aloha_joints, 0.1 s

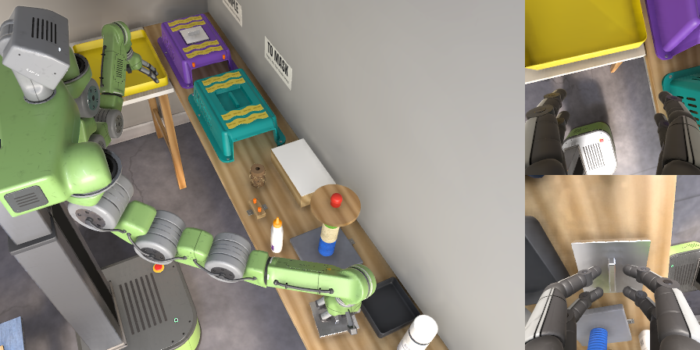R joints 38 47 22 29 144 128 -70, 564 -519 48, 3 18 -98, -98 20 1, 30, tips 18 -23 146, 18 23 147, -18 23 147, -18 -22 146. L joints 61 -19 82 68 117 152 -138, 297 576 160, 14 24 -96, 96 -26 8, 126, tips 18 74 147, 18 -74 147, -18 -74 147, -18 74 147. Torso joints 571. Base. Camera 161 -917 1256, 27 59 -76, 91 -41 0
[1.057, -0.334, 1.426, 1.181, 2.039, 2.655, -2.415, 1.00, 0.018, 0.074, 0.147, 0.018, -0.074, 0.147, -0.018, -0.074, 0.147, -0.018, 0.074, 0.147, 0.656, 0.815, 0.382, 0.502, 2.509, 2.230, -1.218, 0.24, 0.018, -0.023, 0.146, 0.018, 0.023, 0.147, -0.018, 0.023, 0.147, -0.018, -0.022, 0.146, 0.571, 0.000, 0.000, 0.000]

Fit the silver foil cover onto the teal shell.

[1.057, -0.334, 1.426, 1.182, 2.040, 2.655, -2.415, 1.00, 0.018, 0.074, 0.147, 0.018, -0.074, 0.147, -0.018, -0.074, 0.147, -0.018, 0.074, 0.147, 0.655, 0.802, 0.364, 0.519, 2.526, 2.194, -1.198, 0.24, 0.018, -0.023, 0.146, 0.018, 0.023, 0.146, -0.018, 0.023, 0.146, -0.018, -0.023, 0.146, 0.571, 0.000, 0.000, 0.000]
